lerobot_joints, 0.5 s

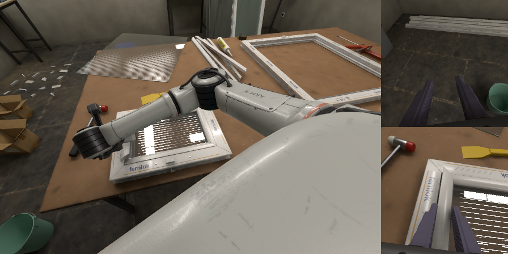R joints 74 6 -97 87 -145 92 107, 561 -22 84, 62 -24 -75, -36 -93 0, 29. L joints 54 86 -74 89 -139 78 106, 370 739 115, 1 71 -70, 100 -1 1, 44. Torso joints 393. Base. Head -34 52. Camera 132 -43 555, 51 -35 -78, -56 -83 0
{"right_j1.pos": 74.5, "right_j2.pos": 5.7, "right_j3.pos": -97.3, "right_j4.pos": 86.9, "right_j5.pos": -145.2, "right_j6.pos": 92.4, "right_j7.pos": 107.3, "right_grip.pos": 22, "left_j1.pos": 54.3, "left_j2.pos": 86.3, "left_j3.pos": -74.2, "left_j4.pos": 89.1, "left_j5.pos": -138.8, "left_j6.pos": 77.7, "left_j7.pos": 106.3, "left_grip.pos": 34, "t1.pos": 392.8, "forward.pos": 0.0, "left.pos": 0.0, "turn_left.pos": 0.0, "pan.pos": -34.4, "tilt.pos": 51.6}

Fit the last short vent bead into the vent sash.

{"right_j1.pos": 72.9, "right_j2.pos": 5.1, "right_j3.pos": -98.4, "right_j4.pos": 84.2, "right_j5.pos": -146.6, "right_j6.pos": 89.9, "right_j7.pos": 107.3, "right_grip.pos": 0, "left_j1.pos": 54.3, "left_j2.pos": 86.3, "left_j3.pos": -74.2, "left_j4.pos": 89.1, "left_j5.pos": -138.8, "left_j6.pos": 77.7, "left_j7.pos": 106.3, "left_grip.pos": 34, "t1.pos": 392.9, "forward.pos": 0.0, "left.pos": 0.0, "turn_left.pos": 0.0, "pan.pos": -34.5, "tilt.pos": 51.5}
